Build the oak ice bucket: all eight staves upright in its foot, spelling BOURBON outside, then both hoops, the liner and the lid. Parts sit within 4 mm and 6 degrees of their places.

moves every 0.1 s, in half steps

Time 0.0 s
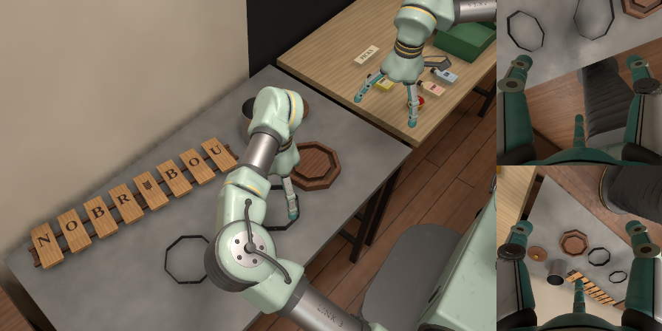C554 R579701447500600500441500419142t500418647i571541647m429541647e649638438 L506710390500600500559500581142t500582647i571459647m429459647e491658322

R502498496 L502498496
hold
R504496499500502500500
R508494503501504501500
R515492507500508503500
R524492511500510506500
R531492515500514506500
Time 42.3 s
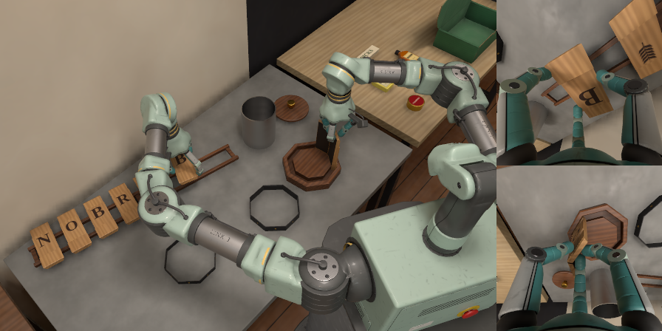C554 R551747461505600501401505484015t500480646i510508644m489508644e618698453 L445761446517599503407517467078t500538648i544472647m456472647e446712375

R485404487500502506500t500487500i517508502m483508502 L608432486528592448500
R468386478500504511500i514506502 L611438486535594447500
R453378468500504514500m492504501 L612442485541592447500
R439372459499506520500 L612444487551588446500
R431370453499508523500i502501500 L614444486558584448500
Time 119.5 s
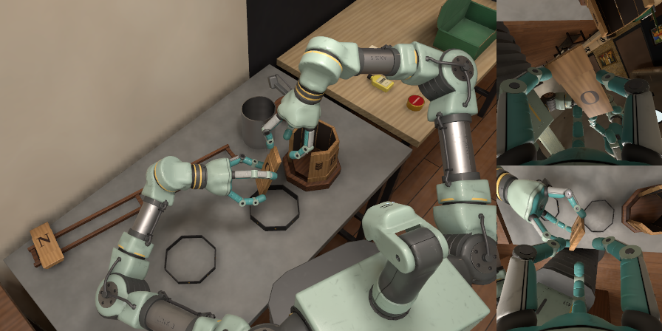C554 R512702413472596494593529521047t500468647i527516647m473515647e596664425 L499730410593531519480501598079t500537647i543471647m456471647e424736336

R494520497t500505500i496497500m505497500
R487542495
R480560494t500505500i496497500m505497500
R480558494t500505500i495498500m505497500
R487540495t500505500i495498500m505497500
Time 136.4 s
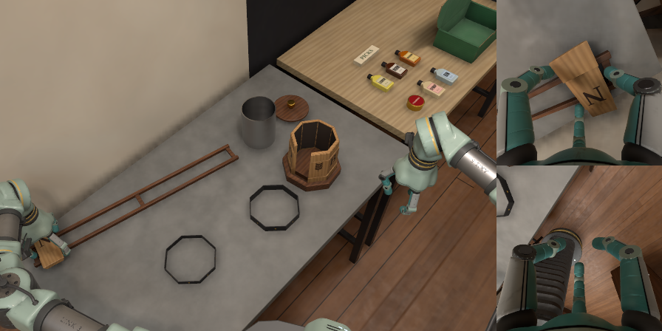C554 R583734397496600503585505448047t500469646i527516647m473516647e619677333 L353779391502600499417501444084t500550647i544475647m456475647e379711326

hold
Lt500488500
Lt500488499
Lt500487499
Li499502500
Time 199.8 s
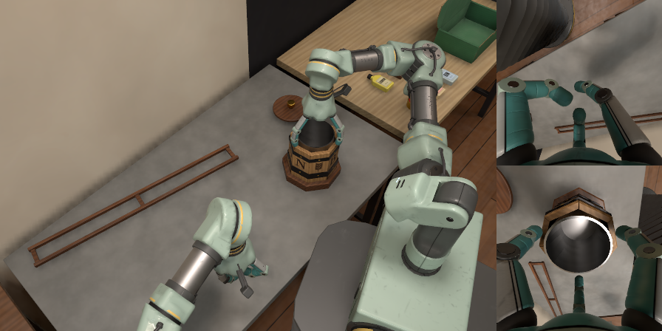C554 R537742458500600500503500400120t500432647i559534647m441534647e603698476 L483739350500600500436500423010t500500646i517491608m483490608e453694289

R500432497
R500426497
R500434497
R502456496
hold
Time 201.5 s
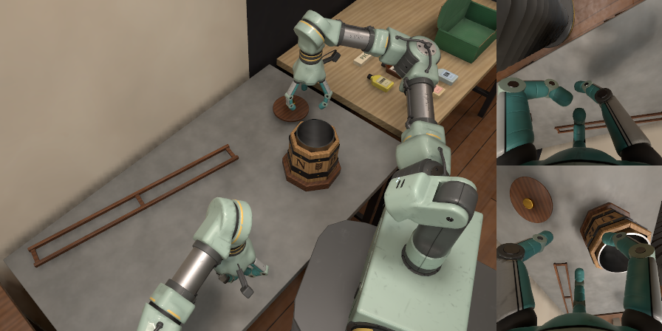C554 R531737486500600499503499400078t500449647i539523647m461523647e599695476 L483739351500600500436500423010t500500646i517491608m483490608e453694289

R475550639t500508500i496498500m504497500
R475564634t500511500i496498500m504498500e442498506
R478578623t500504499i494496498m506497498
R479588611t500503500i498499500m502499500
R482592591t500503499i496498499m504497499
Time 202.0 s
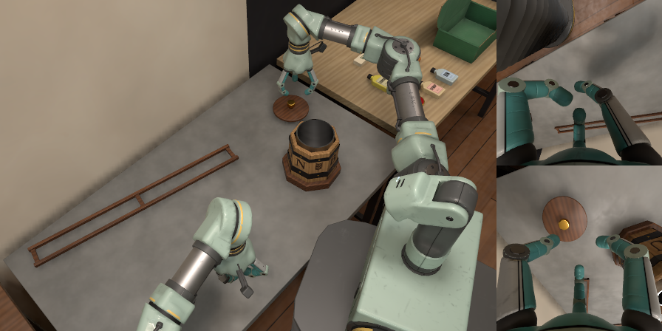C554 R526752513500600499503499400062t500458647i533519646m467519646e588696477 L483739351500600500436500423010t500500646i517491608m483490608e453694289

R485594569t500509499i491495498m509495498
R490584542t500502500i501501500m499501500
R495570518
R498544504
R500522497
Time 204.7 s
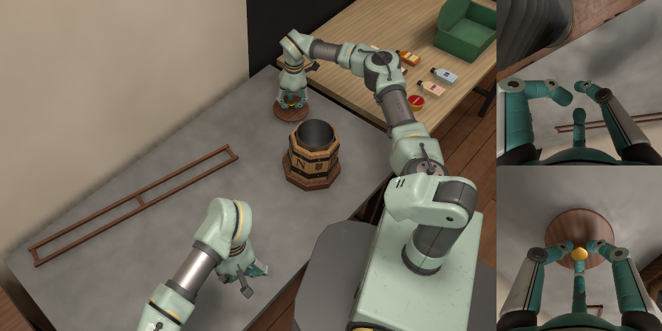C554 R524777521500600500503500400023t500481648i517510648m483510648e580706478 L483739350500600500436500423010t500500646i517491608m483490608e453694289

Rt500512493i487493491m514492491
Rt500512495i487493493
Rt500511495m513492493
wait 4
R502494496
hold
hold
hold
R503474497
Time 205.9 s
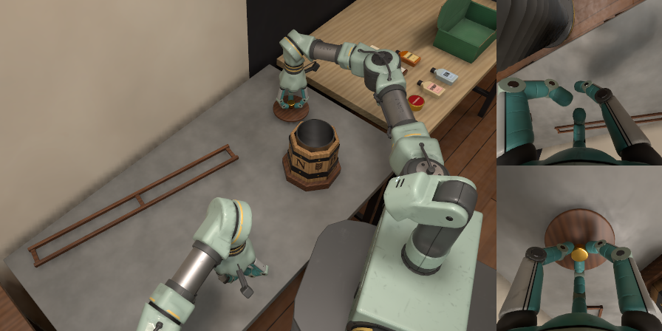C554 R525777521500600500503500400022t500482646i517510646m483510646e580706478 L483739350500600500436500423010t500500646i517491608m483490608e453694289

R502452496
R503418486
R506394472
R510374452
R514364440
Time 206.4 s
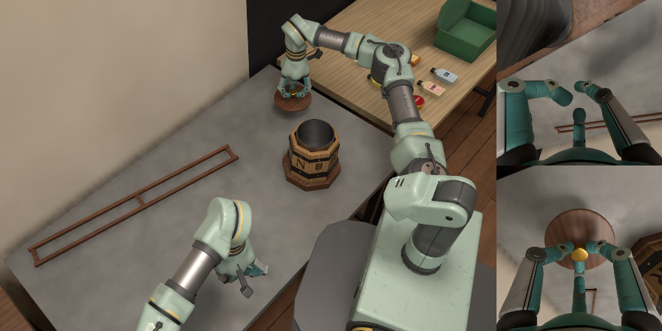C554 R525758517499600501503501400022t500482646i516510646m483510646e585700478 L483739350500600500436500423010t500500646i517491608m483490608e453694289

R515358428
R516356424
R518362411
R521376397
R526410376
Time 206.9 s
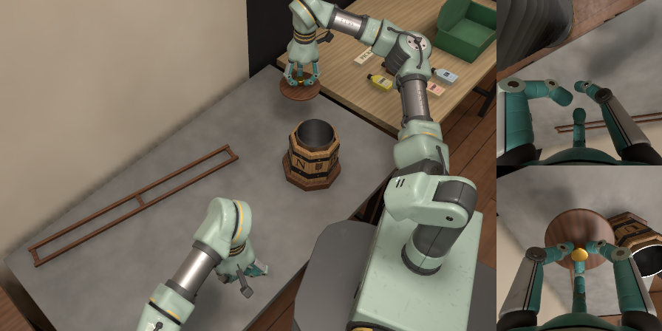C554 R529731499499600501503501400022t500482646i516510646m483510646e593691476 L483739350500600500436500423010t500500646i517491608m483490608e453694289

R529442356
R531474344
R533492340
R532506345e517506498
R531516361
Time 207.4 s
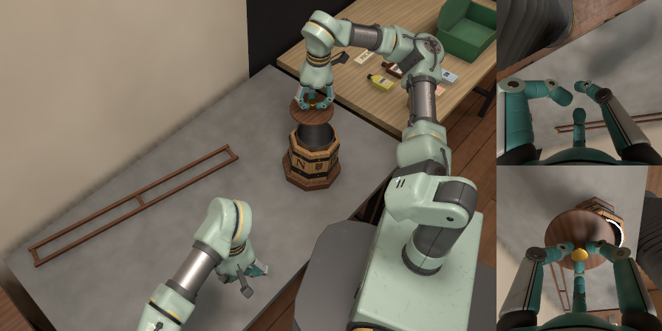C554 R535727468499600502503502400022t500482646i516510646m483510646e601692476 L483739350500600500436500423010t500500646i517491608m483490608e453694289

R521526400
R513532441
R506526475
R503514489
hold
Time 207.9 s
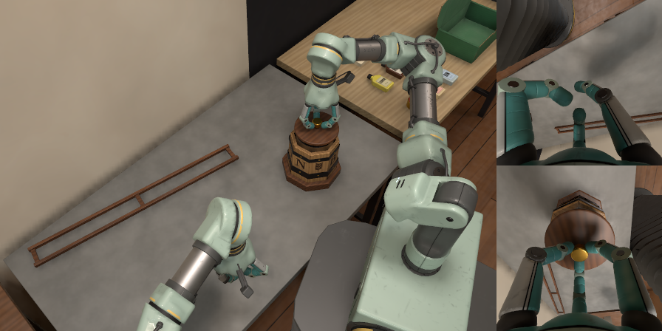C554 R537732458500600500503500400022t500482646i516510646m483510646e602694476 L483739351500600500436500423010t500500646i517491608m483490608e453694289

Rt500510496m512491493
hold
hold
hold
R501498499
hold
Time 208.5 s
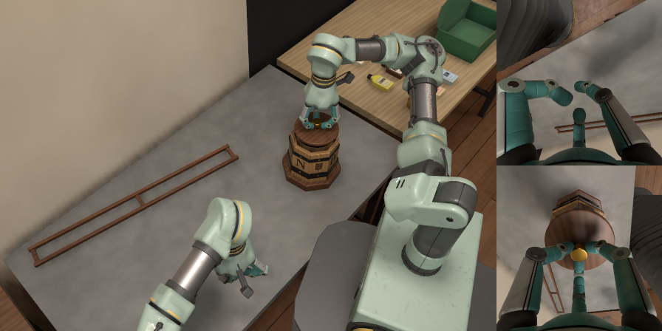C554 R537732458500600500503500400022t500482647i516510646m483509646e602694476 L483739350500600500436500423010t500500646i517491608m483490608e453694289

R501498499t500511495i489492494m513492493
hold
hold
R500498497
R499502499504500502500
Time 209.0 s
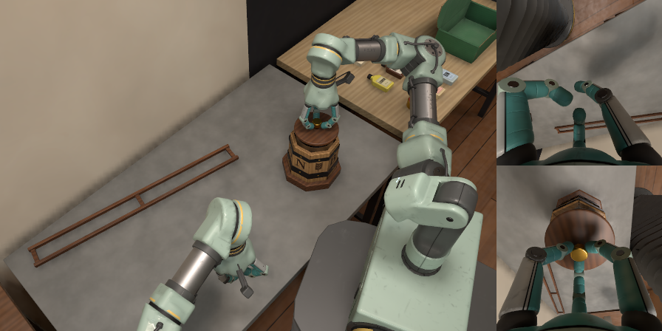C554 R537733458500600500503500400022t500482647i517509646m483509646e602694476 L483739350500600500436500423010t500500646i517491608m483490608e453694289

R499508499
R500510497504498502500
R501510499
R503510497
R501510499
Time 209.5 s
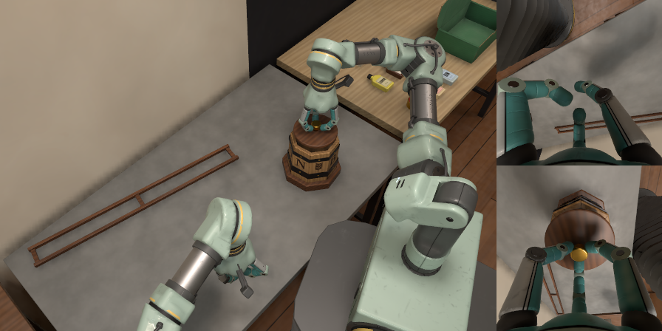C554 R537736459499600502504502400022t500482647i517509646m483509646e602695476 L483739350500600500436500423010t500500646i517491608m483490608e453694289

R502512496
R502512496
R502510496
hold
R501496499
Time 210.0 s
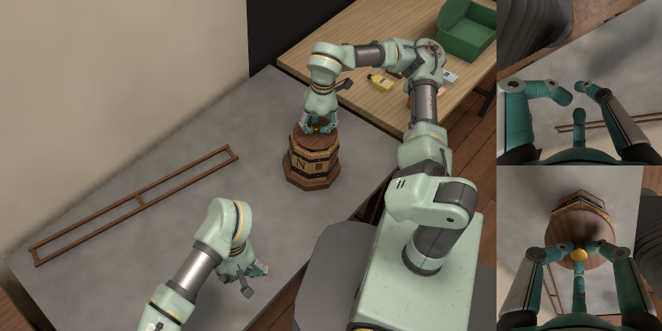C554 R537738458499600502504502400022t500482647i517509646m483509646e603696476 L483739350500600500436500423010t500500646i517491608m483490608e453694289

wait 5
Rt500507497i492496496m508495496
Rt500502499i498499499m502499499
Rt500499500i501500500m499500500
Rt500498500i502501500m498501500
Rt500496500i503501500m497501500
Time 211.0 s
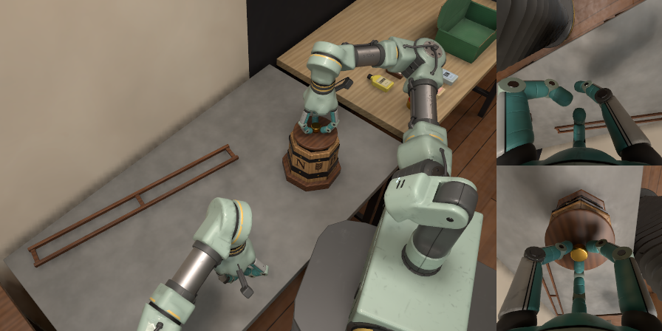C554 R537737459499600502504502400026t500479647i518510646m481510646e603696476 L483739350500600500436500423010t500500646i517491608m483490608e453694289

Rt500494500i505503500m496503500
Rt500487500i511506500m489506500
Rm491506500
hold
Ri503502500
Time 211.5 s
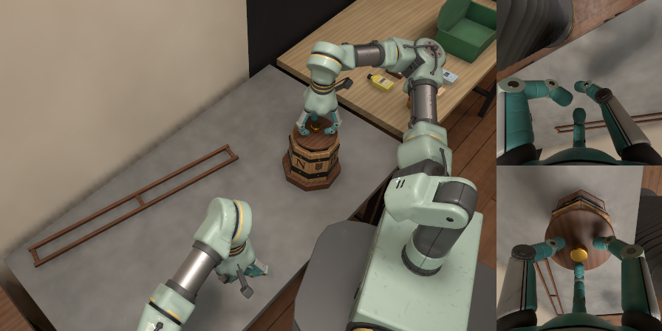C554 R537737459499600502504502400051t500466647i529516646m471517646e603696476 L483739350500600500436500423010t500500646i517491608m483490608e453694289

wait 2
R500492497
R500478497
R502458496
R502434493
R498422480
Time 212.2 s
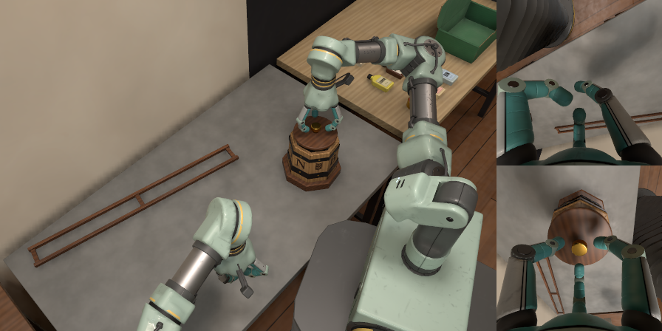C554 R537732458499600502504502400052t500466647i529516646m471517646e602694476 L483739350500600500436500423010t500500646i517491608m483490608e453694289

R487424449
R477440415499500499500
R471458385
R467474372
R468482373497500500500e404456489
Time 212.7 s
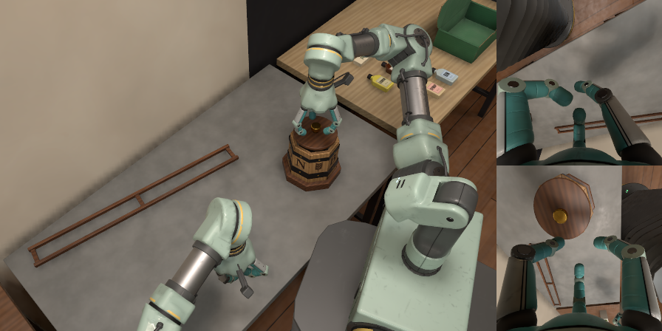C554 R532721442499600502504502400052t500466647i529517646m471517646e589684475 L483739350500600500436500423010t500500646i517491608m483490608e453694289

R472486389
R478490416496500498500
R486492442
R494496467
hold
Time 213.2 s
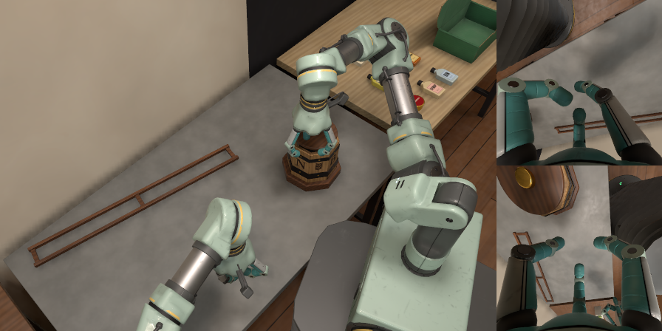C554 R527719425500600501504501400052t500466647i529517646m471517646e575678473 L483739350500600500436500423010t500500646i517491608m483490608e453694289

hold
hold
hold
hold
hold
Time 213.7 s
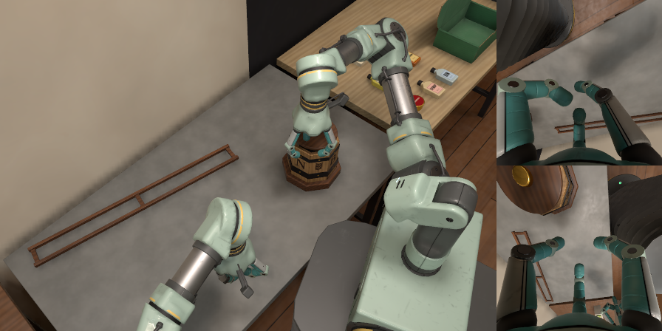C554 R527719425500600500504500400052t500466647i529517646m471517646e575678473 L483739350500600500436500423010t500500646i517491608m483490608e453694289

hold
hold
hold
hold
hold
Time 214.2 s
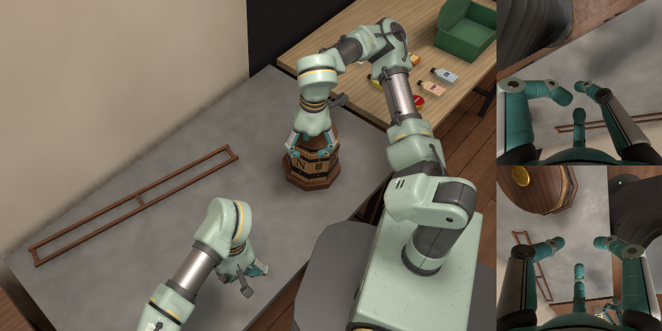C554 R527719425500600500504500400052t500466647i529517646m471517646e575678473 L483739350500600500436500423010t500500646i517491608m483490608e453694289

done
